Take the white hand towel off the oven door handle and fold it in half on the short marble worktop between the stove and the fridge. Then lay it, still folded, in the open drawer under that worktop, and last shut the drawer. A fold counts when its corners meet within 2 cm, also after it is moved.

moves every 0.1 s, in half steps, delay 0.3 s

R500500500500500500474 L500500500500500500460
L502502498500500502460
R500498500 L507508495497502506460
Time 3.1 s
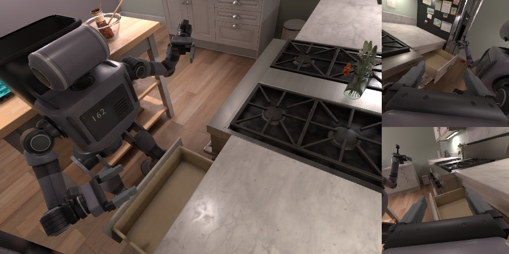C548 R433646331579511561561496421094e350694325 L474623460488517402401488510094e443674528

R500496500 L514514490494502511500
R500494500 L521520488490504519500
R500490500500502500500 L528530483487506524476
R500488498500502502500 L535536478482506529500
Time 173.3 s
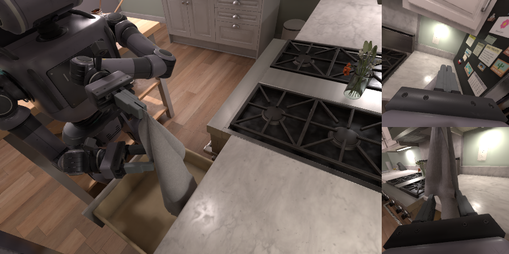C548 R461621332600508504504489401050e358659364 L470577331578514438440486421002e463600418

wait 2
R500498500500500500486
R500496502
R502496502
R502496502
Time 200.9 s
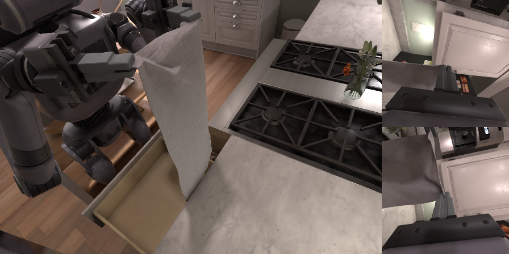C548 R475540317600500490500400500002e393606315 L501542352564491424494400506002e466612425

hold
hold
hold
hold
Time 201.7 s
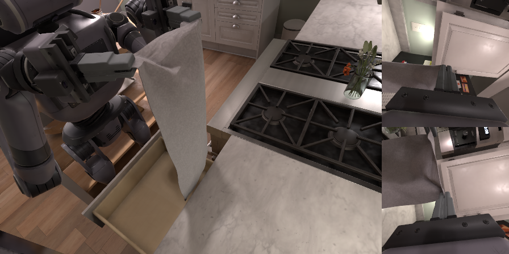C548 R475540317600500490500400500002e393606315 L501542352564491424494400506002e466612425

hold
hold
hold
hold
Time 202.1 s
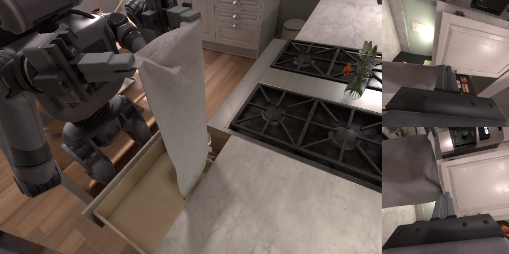C548 R475540317600500490500400500002e393606315 L501542352564491424494400506002e466612425

hold
hold
hold
hold
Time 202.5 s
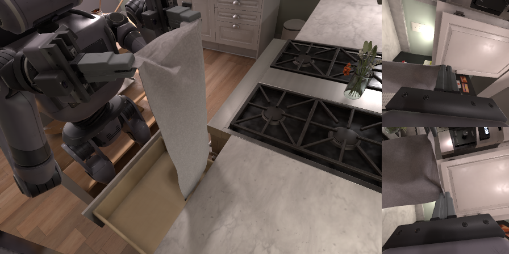C548 R475540317600500490500400500002e393606315 L501542352564491424494400506002e466612425

R507500495 L507500495
R514500490 L514500490
R525500484 L523500484
R532502480 L533500478
R539502475 L540500473e500486492
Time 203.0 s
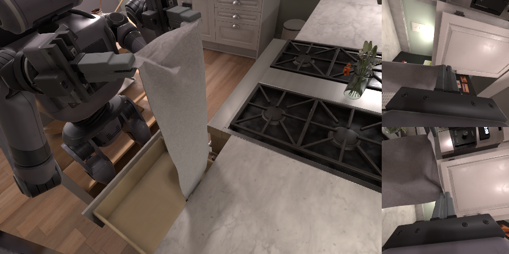C548 R476540316600500490500400500002e393606315 L501542352564491424494400506002e466612425

R544502472 L542500469
R547502468e518484512 L545502466
R549506466 L549504466
R555510466 L552510463500498500500
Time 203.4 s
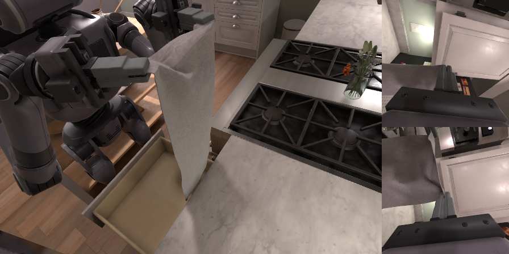C548 R483540312600500490500400500002e394604316 L508542348564491424494400506002e466609425

R558516462 L556516462
R558526460 L556528460500498500500
R558536462500502500500 L558536460500498500500
R558548464500504500500 L556546460500498500500
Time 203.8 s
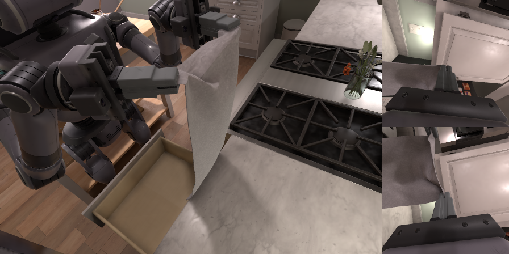C548 R493541305600500490500400500002e397600318 L519544340565492424495400506002e467605424

R555556466500504500500 L554554463500498500500
R553564467500504500500e518500522 L551564467502498500500
R551568467500504500500 L547570468504498503500
R546576472500504502500 L542576471504498503500
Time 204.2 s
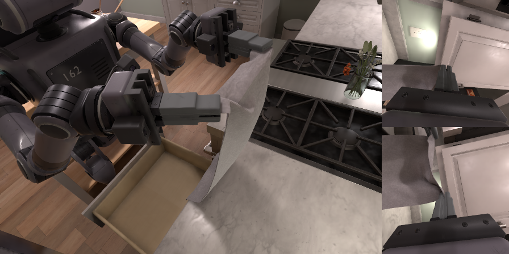C548 R506549297599500489500400500002e400597320 L531551332566492425495400506002e467600422

R540582473499504504500 L535582474504498503500
R532588480501504504500 L528586481504500503500
R525590486 L521590488505500505500
R514596490 L514594492505500505500
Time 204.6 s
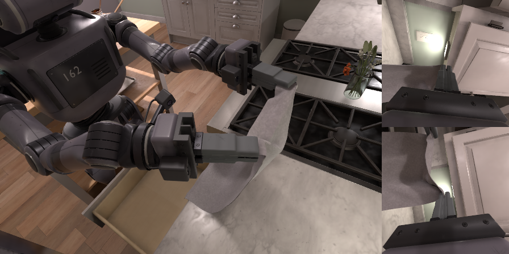C548 R517564290599501487501400500002e404596324 L542566326567494426496400504002e466597420

R507596493500500502500 L507596495505500505500
R505598497 L504596499505500505500
R502596500500500502500 L502594500505500505500
R497596504501500504500 L495588503507500505500
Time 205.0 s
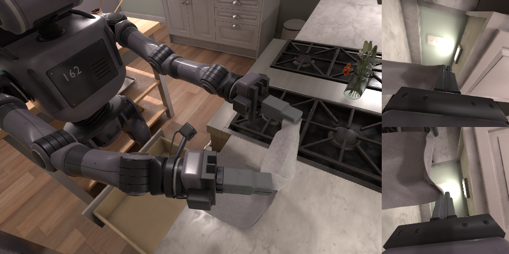C548 R522583286599503485503400499002e405598327 L547585323567499426499400501002e465598419

R491590506500498508500 L489584506509498508500
R479584514502496513500e479558502 L481580517510498510500
R467580522503494517500e464572497 L469576523514498513500
R456576528502494521500e450578493 L460574529515498515500
